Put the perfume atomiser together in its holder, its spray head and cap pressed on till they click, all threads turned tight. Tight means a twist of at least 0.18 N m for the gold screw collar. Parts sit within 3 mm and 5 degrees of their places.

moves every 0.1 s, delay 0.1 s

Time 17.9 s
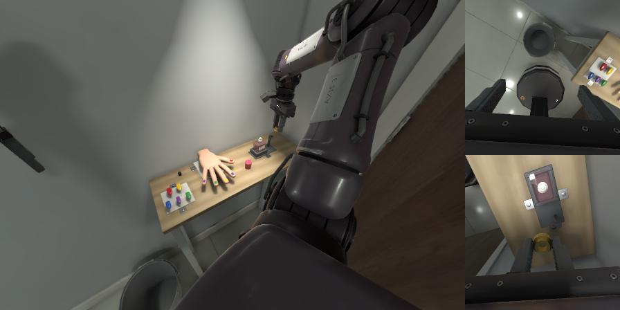C542 R551598403500600500457500590029e554502325 L404556290500600500555500584110e441496220 E443541

R467499490500450500500e507507505
R479499493500454500500e507509507
R489499495500471501500e504507506
R495499497500490501500e500504503
Re498502503
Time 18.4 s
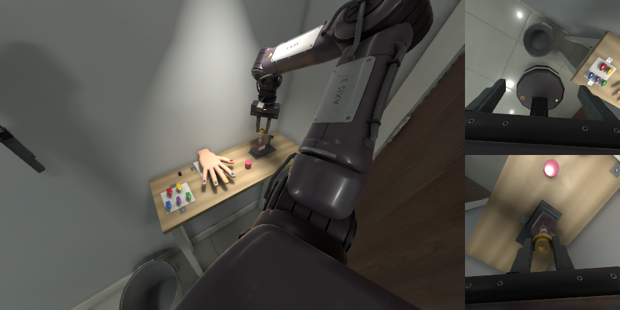C542 R536598399500600500405500530029e557504326 L404556290500600500555500584110e441495220 E443541

hold
R501498499500500500500
hold
R500500499
R500504499
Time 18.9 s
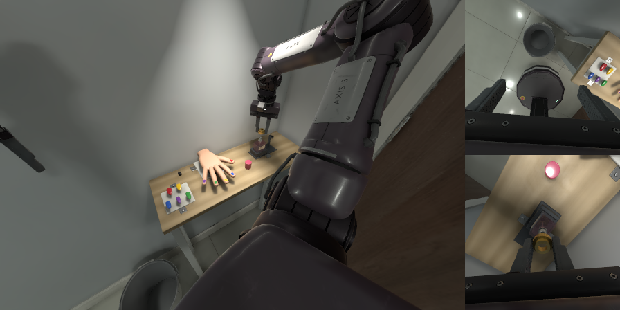C542 R535598398500600500404500529029e557504326 L404556290500600500555500584110e441495220 E443541

R500509499
R501513499
R501515498
R500513498
R500510499
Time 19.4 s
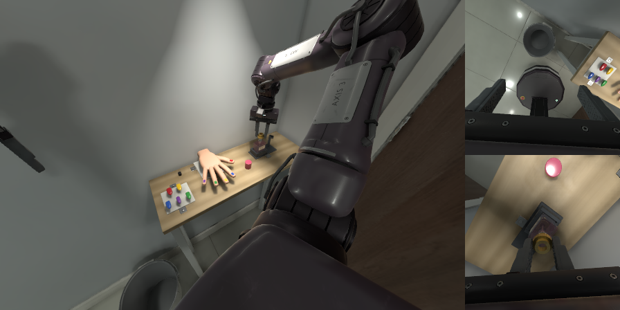C542 R535605398500600500404500529029e558507328 L404556290500600500555500584110e441495220 E443541

R500508498
R501506498
R501504499
R500504499
R500503498
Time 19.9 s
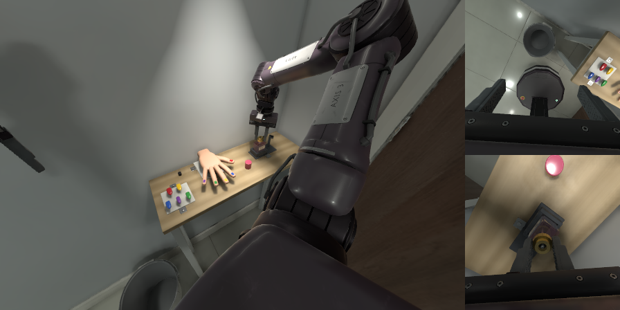C542 R535609399500600500404500529029e559509330 L404556290500600500555500584110e441495220 E443541

R500502498
hold
hold
hold
R501501498500521500500
R501501498500542500500
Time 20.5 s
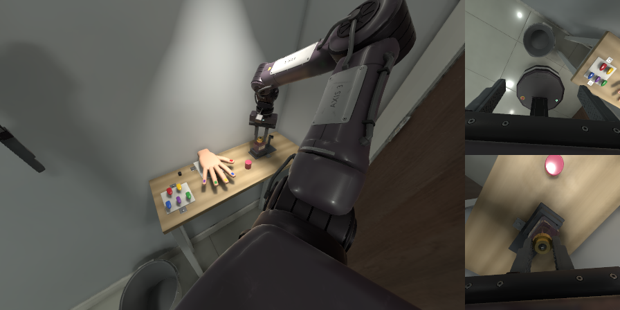C542 R535610399500600500405500533028e559509330 L404556290500600500555500584110e441496220 E443541

R500501498500553500500
R500501498500558500500
R500501498500560500500
R500501498500560501500
R500501498500560501500e506513505
